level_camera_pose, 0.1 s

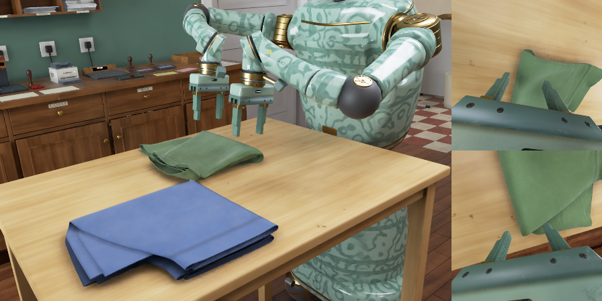R -69 326 1232, -10 99 -11, -80 -14 -58, 68. L 43 330 1073, -13 99 -5, -80 -14 -58, 68. Base. Camera 406, -2 34 94, 100 5 0
R483581558490599489420486442068 L511582518487599495420486442068 B500500500

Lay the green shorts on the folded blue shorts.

R483585557490599489420486442068 L511586518487599494420486442068
